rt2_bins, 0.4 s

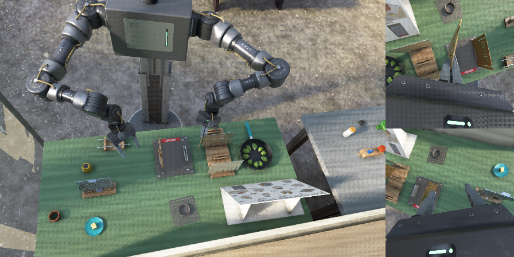R 574 -55 318, 43 38 -82, 66 -75 0, 70. L 463 286 299, 40 -13 -91, -31 -95 0, 2. Base. Camera 1062 110 1460, -48 9 -87, -1 99 11

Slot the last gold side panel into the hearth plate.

0 128 128 128 128 128 128 93 127 100 70 128 129 186 254 128 128 128
